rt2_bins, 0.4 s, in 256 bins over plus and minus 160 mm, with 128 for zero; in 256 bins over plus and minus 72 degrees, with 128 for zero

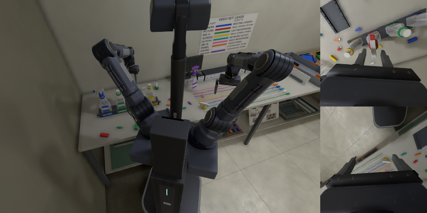R 332 -252 319, 0 0 -100, 0 100 0, 110. L 412 399 271, 0 0 -100, -7 100 0, 43. Base. Camera -536 -69 970, 70 20 -69, 24 -97 -3

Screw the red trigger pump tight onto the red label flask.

0 128 128 128 128 128 128 0 128 128 128 128 128 218 155 128 128 128
